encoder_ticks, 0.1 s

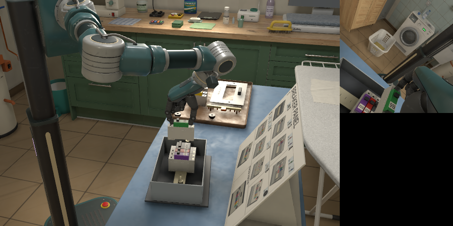R joints 101 101 -110 99 -73 112 35, 241 -488 176, 1 1 -100, -83 56 0, 25, tips 15 18 125, 16 72 125, 7 45 63, -10 43 56, -22 42 51. Torso joints 796. Base. Camera -200 -1265 695, 41 78 -48, 88 -47 -1
3200,3192,798,3169,1223,3325,2446,25,15,18,125,16,72,125,7,45,63,-10,43,56,-22,42,51,796,0,0,2048

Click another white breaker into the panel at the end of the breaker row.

3121,3215,853,3109,1201,3325,2374,11,17,37,121,17,55,121,7,45,62,-10,42,56,-21,42,51,797,0,0,2048
